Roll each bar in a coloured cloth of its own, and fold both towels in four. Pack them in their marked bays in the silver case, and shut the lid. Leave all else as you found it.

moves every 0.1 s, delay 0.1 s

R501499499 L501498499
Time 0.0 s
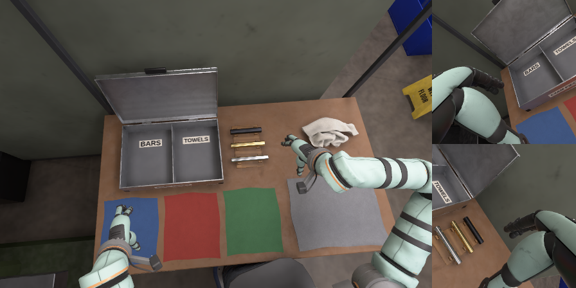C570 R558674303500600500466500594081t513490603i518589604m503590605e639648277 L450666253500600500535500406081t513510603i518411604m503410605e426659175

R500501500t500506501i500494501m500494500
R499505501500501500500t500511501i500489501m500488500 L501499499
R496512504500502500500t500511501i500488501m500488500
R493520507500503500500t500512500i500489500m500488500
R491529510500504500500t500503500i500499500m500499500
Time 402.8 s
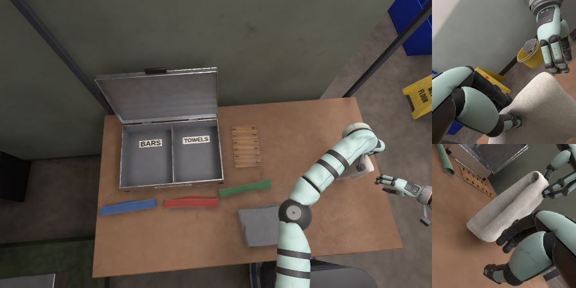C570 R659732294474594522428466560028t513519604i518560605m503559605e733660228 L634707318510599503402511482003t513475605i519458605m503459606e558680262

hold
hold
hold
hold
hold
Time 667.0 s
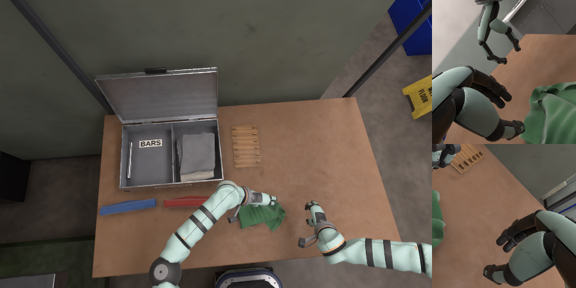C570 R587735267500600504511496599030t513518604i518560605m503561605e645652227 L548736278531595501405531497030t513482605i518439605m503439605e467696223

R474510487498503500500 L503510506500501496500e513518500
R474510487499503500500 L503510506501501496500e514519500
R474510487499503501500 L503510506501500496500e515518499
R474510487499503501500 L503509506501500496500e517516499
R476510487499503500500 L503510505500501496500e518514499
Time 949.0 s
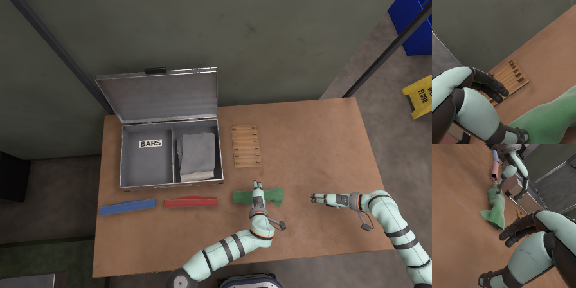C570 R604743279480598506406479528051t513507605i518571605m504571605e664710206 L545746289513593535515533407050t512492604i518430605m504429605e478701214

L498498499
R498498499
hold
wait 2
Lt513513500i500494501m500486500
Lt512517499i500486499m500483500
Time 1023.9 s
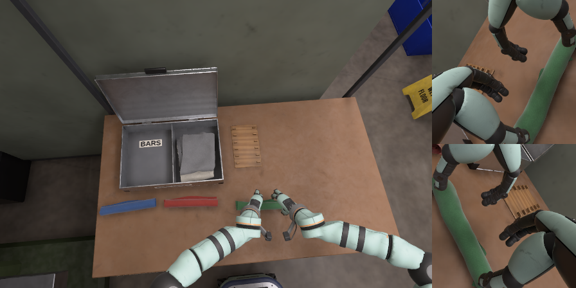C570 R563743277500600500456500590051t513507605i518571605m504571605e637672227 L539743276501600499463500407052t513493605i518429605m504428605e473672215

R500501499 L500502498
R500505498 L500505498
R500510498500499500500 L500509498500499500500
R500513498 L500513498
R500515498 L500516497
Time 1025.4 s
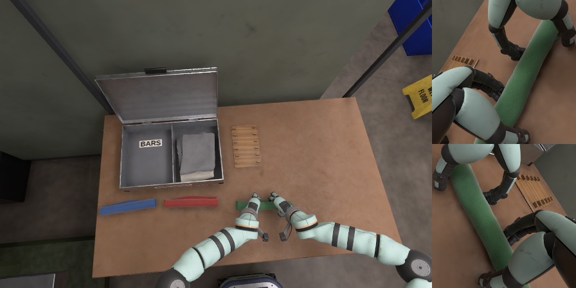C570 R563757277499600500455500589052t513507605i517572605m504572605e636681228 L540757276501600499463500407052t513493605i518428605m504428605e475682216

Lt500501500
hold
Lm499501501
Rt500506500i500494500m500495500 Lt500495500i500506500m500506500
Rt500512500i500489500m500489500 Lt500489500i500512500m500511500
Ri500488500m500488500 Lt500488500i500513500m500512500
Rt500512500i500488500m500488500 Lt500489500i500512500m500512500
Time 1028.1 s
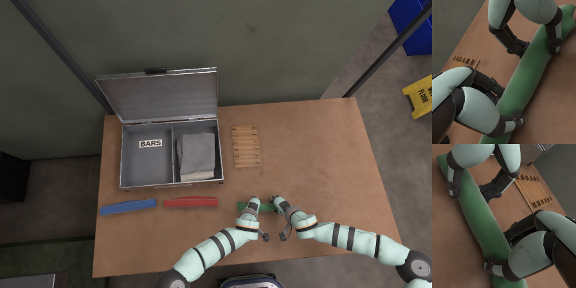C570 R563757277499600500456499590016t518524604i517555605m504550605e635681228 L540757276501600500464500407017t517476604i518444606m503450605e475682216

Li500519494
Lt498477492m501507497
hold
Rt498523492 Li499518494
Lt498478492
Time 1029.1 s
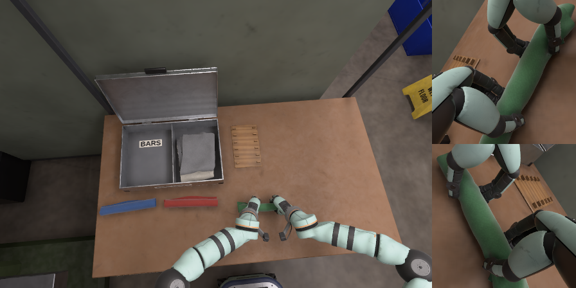C570 R563756277499600500455500590016t518524604i517555606m503550604e636680228 L540756276500600500464500407017t517476604i518444606m503450605e475681216

R501484498 L500484498
R501484498 L500484498t498477492
R501486499t498522492 L499486498i499518494
R500489499 L499488499t498478492e501491500
R500491499 L499490499
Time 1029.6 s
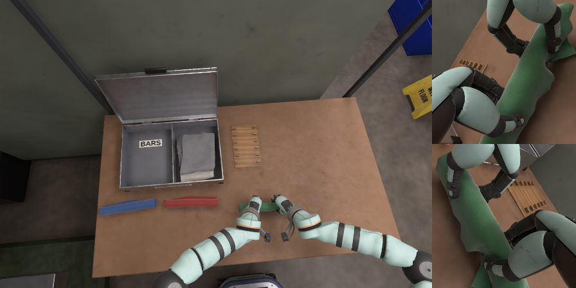C570 R563749277499600500456500590016t518524604i517555606m503550604e637676228 L540750275500600500464500407017t517476604i517444606m503449605e474677215

R501493498 L499493499
R501495498 L499495499
hold
hold
Lt498479493
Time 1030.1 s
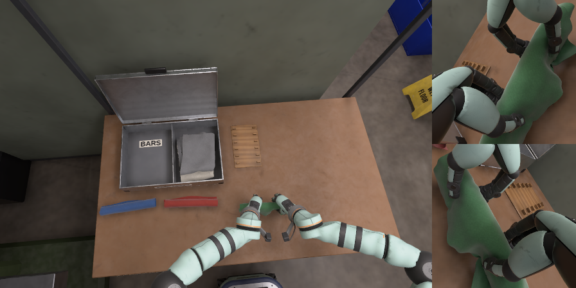C570 R563747277500600500455500590016t518524604i517555606m503550604e637674228 L540747276500600500464500407016t517476604i516444606m503449605e474674215

hold
Li501517495
Rt498523492
hold
L500497498t497479493
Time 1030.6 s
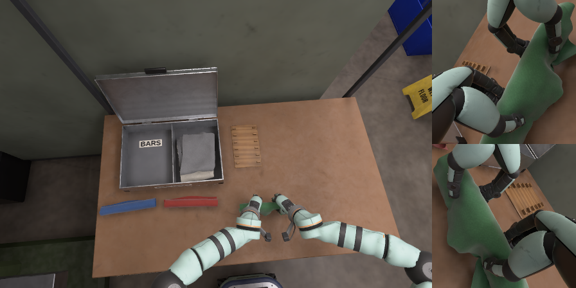C570 R563747277500600500455500590016t518524604i517555606m503550604e637674228 L540747276500600500464500407017t518476605i517444606m503450605e474674215

Lt497480493
Li499516495m500506498
Rt498522492 Lt497481494
hold
hold
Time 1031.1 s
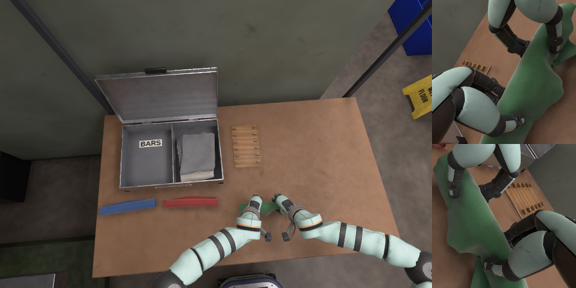C570 R563747277500600500456500590016t518524604i517555606m503550604e637674228 L540747276500600500464500407017t518476605i519444606m503450605e474674215

R500495499 L499495498t496482494i499515495m501505498
R500492499 L499492498
R500487498 L500487498t496482495
R501482498 L500482498t496482494
R500477498 L500477498t497481494i499516495
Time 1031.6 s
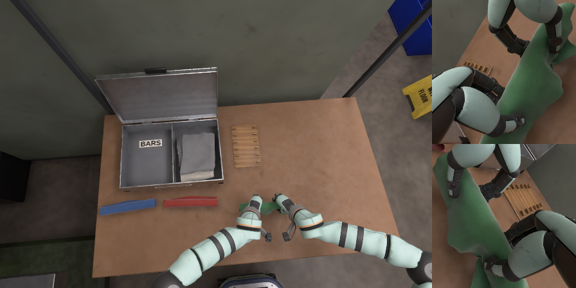C570 R563745277500600500455500590016t518524604i517555606m503550604e637673227 L540745276500600500464500407017t518476605i519444606m503450605e473672215

R500474498e499484498 L499474499
R500472499 L499472498t497480494
R500473499 L499473498
R500476498 L499476499
R501480499 L500480499
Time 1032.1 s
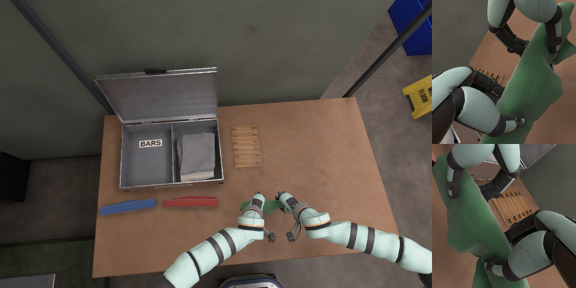C570 R563732277500600500455500590015t518524604i517554606m503549604e638664226 L539732276500600500464500407017t518476605i519444606m503450605e472665213

R501486499 L500485499t496481494i498515495
R500491499 L499490498t496482494
R500495498 L499495498
hold
hold
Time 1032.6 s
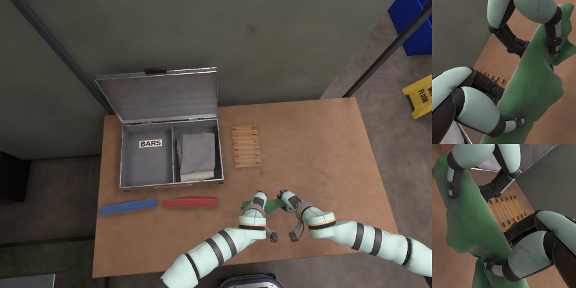C570 R563726277499600500455500590015t518524604i517554606m503550604e639661225 L540726276500600500464500407017t518477605i517444606m503450605e472662212

R501498499 Lt497481494
hold
Li500516495 B503505500
B508513500
B514522499
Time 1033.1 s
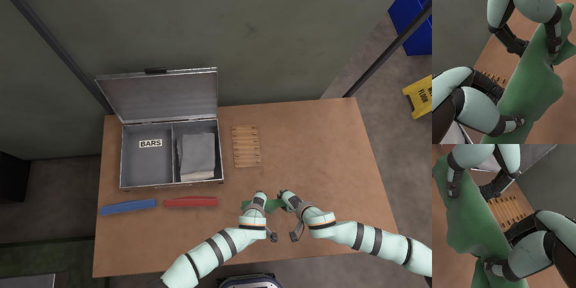C570 R563725277499600500455499590015t518524604i517554606m503549604e638661225 L539725276500600500464500407017t518477605i517444606m503450605e471662213

Li500515495 B520530499
B525538499
B529544499
B532549499
B534552499
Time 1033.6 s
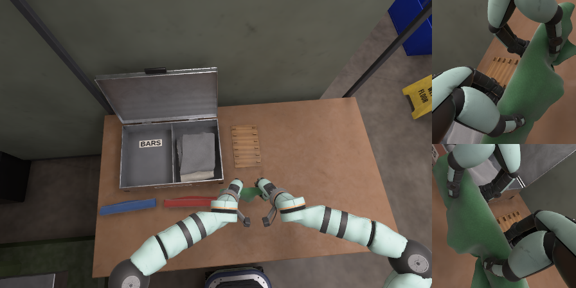C570 R544726287500600500456500590015t518524604i517554606m503549604e619661235 L520726286500600499464500407017t518477605i518444606m503450605e452662223

B536554499
B536554499
B535554499
B533551499
B530546499
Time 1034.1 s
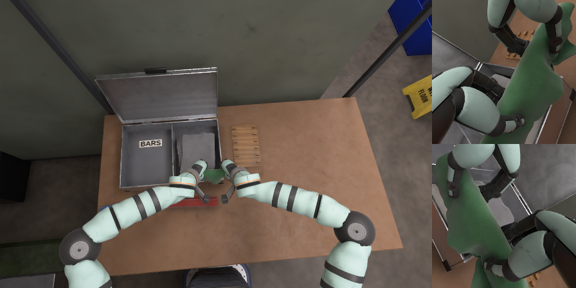C570 R510726306500600500456500590015t518524604i517554606m503549604e588661251 L486726305500600499463500407017t518477605i518444606m503450605e421662240

B526539499
B521532499
B516525499
B510516499
B505507500
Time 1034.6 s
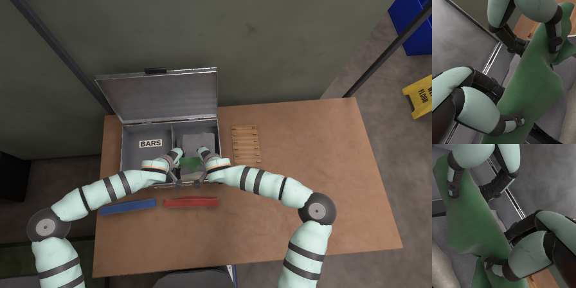C570 R491726316500600500457500590015t518524604i517554606m503549604e568661262 L467726315501600499463500407017t518477605i518444606m503450605e400662252

hold
hold
hold
hold
hold
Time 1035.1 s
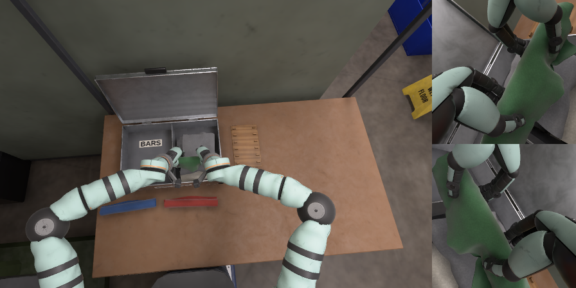C570 R491725316499600500457500590015t518524604i517554606m503549604e566661263 L467726315500600500463500407017t518477605i518444606m503450605e398662253

hold
hold
hold
R501498498 L500498498
hold
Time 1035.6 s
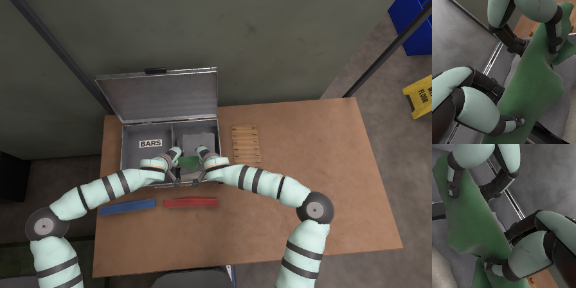C570 R490726316499600500457500590015t518524604i517554606m503549604e565661263 L467726315500600500463500407017t518477605i518444606m503450605e398662253

hold
hold
hold
hold
L500498498
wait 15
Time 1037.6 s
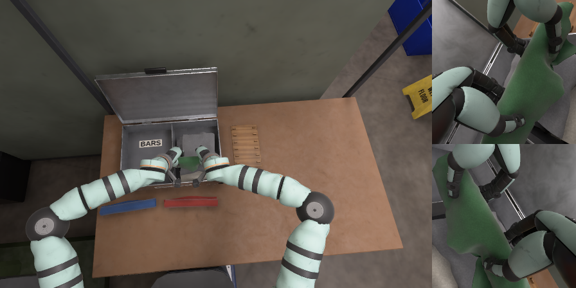C570 R490726316500600500457500590015t518524604i517554606m503549604e565661263 L467726315500600500463500407017t518477605i518444606m503450605e398662253

hold
hold
hold
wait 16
R496498498500501500500 L496498499500501500500
R492498498500503500500 L492498500500503500500
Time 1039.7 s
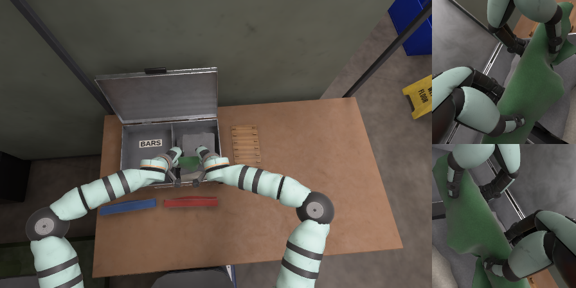C570 R490726316500600500457500590015t518524604i517554606m503549604e565661263 L467726315500600500463500407017t518477605i518444606m503450605e398662253

R486498498500505500500 L486498502500505500500
R479498498500507500500 L480498504500508500500
R473499498500508500500 L474498505501510500500
R470498498501509500500 L471497506501511500500
R469497498501510500500 L471497506500511500500
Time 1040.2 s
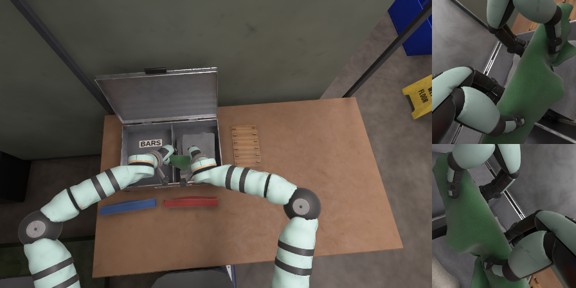C570 R481726316500600499467501594015t518524604i517554606m503549604e555661266 L458726318500600500453500412017t518477605i518444606m503450605e391665251

R469498498501511500500 L472497506500511500500
R469499497501510500500 L472498507500511500500
R470499497500510500500 L472499506500511500500
R471499498500510500500 L472498506501512500500
R471500498501510500500 L473499506501512500500
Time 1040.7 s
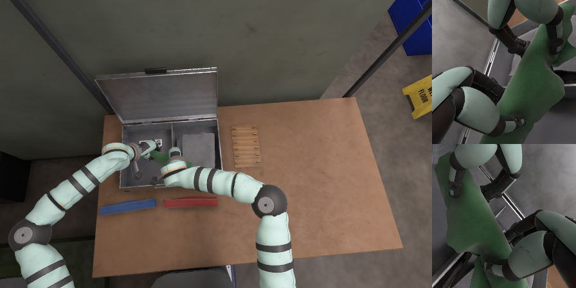C570 R464727316500600500487500599015t518524604i517554606m503549604e535661267 L441727322500600500436500423017t517477605i518444606m503450605e382672247

R473502498501510500500 L475501506500510500500
R477503499501509501500 L478503506500510500500i499516495
R480506499501508501500 L482506505500509501500
R483508499500507500500 L485508505500508501500
R487508498500506500500 L488508504501507500500
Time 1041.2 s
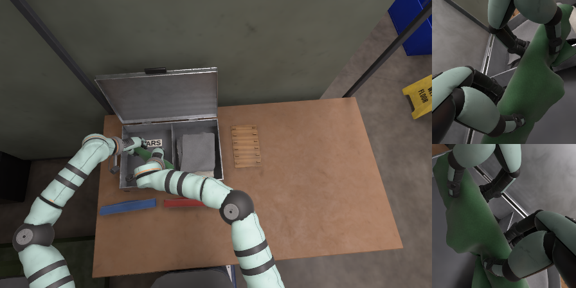C570 R449729316500600500506500600015t518524604i517554605m503549604e515665264 L428729326500600500422500437017t518477605i518444606m503450605e380679246

R490508498501505501500 L490507503501506500500
R493505499501504501500 L493504502500504501500
R497502499 L496501501500502501500
Rt497521493i500484495
R503498498500500500500
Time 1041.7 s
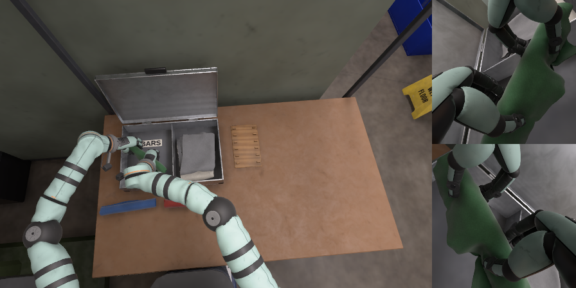C570 R442734316500600500515500599014t518525604i517554605m503549604e505671261 L422734329501600500416500445017t518477605i518444606m503450605e383684247

hold
Rt497519493 L501497498
Rt497518494i499484495m500495499
Ri499485495m500496499
Rt496517494
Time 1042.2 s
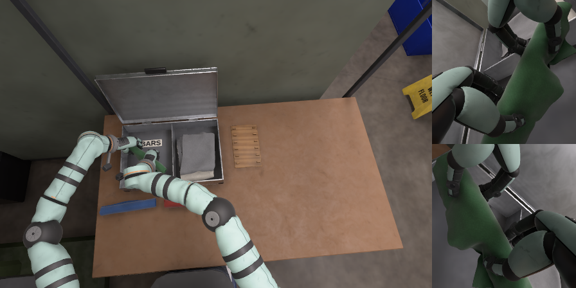C570 R442734316500600500516500599014t518525604i518554606m503549604e505672261 L422734329500600500416500445017t518477605i518444606m503450605e382684247

Rt496516495
Rt496515496i499486496
R503498499t496514496i499487496 L502497499
R503500499m501497499 L502499499i499515495
R505503498t496514496 L503502499
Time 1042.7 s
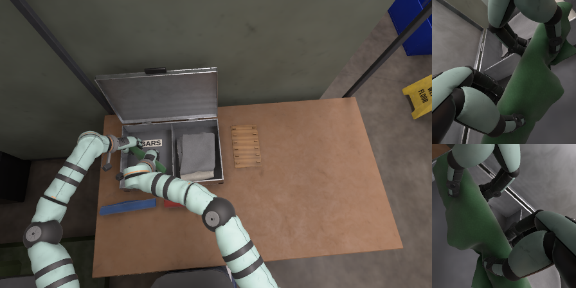C570 R442734316500600500516500599014t518524605i518554606m503548605e505672261 L422734329500600500416500445017t518477605i518444606m503450605e383684247

R507507498i499488497e500503502 L505505499
R507510499t496513496m500497499 L505509499
R506512499 L504512499t497480493i500516495m500506497
R504514499500498500500 L503513498
R504515499t496512497 L502513498e505506502
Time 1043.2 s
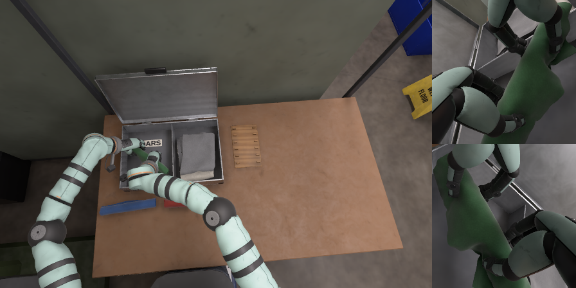C570 R444739316500600500516500599015t518524605i518555606m504549605e506673261 L424740329500600500416500445017t518476605i517445606m503450605e384688248

R503514499i500489497 L501513498500499500500
R503514498501499500500t496512497m500498499 L501513497
R504513496501497500500t496512497 L501512494500498501500
R504512494500495500500 L501510491501497501500
R504510492500495500500t496511497 L501509489501496500500
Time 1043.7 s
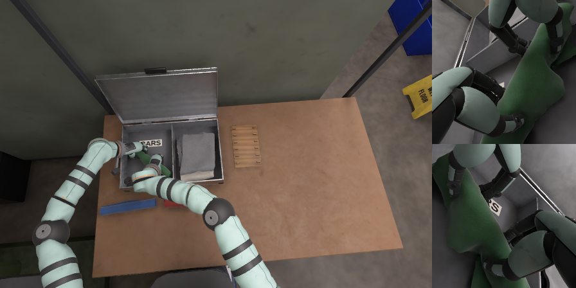C570 R444749316500600501513499599015t518524605i518554606m504548605e506679261 L424749328500600500418500443017t518476605i518444606m503450605e384691248

R504508491500495500500 L501508488500495500500t497479493
R504506491500494500500i500490497 L501505488500495500500
R504504492500495500500 L501503488500496500500
R504502492500496500500 L501501489500497500500
R503500493500496500500 L501500490500497500500t497480493
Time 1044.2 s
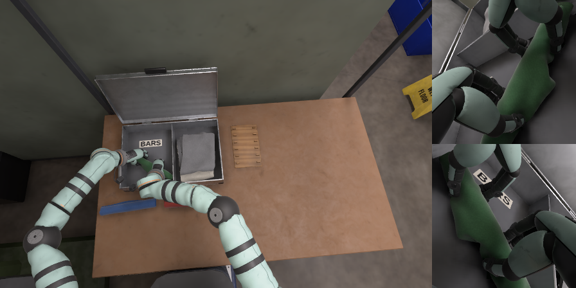C570 R445754312500600501504499600015t518523605i518554606m503548605e509680263 L424754323500600500423501436016t518476605i518445606m503450605e378691243

R503500494500497500500t496513497i499489497 L501499492
R503499496500498500500 L501498495500499500500
R502498497t496513496 L501498496
hold
Rt496512497
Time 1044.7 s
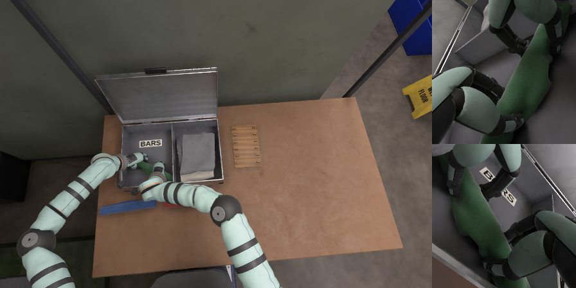C570 R446755310500600501500499600015t518524605i518554606m503549605e510679264 L424755320501600501426501433016t518476605i518444606m503450605e375690242

L501497499
Rt496513497i500488497m500497499
R502498499t496511497i500490497m500499499 L501498499500500501500t497483495i499514496m501504498
Rt495502499i500499499m500507500 Lt496494498i500504498m500495500
R502498499t495491499i500509499m500514500 L501497499500500500500t495508500i500492500m500486501
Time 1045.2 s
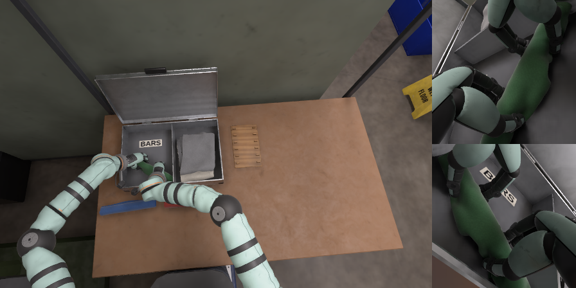C570 R446755310500600501500499600015t518524605i518555606m503549605e510679264 L424755320500600500426500433016t518476605i518444606m503450605e376690242

Rt495488499i500512499m500514500 Lt495513500i500489499m500484500
Rt496488499i500512499m500513500 Lt496514500i500489499m500487500
Rt498492500i500507500 Lt498509500
Rt499497500i500502500 Lt499503500i500498500
hold
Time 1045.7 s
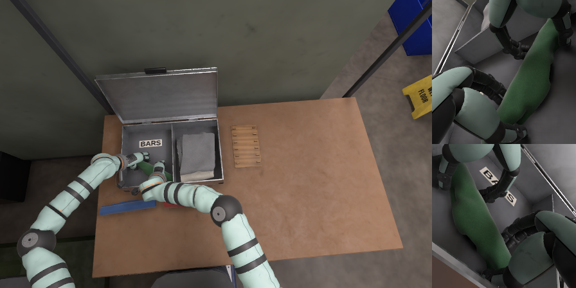C570 R446755310500600501500499600043t512511604i518568605m503566605e510679264 L424755320500600500426500433044t513489605i518432605m503433605e376690242

hold
L501498499
R501498499 L501498500
R501498500
R501499500 L501499499
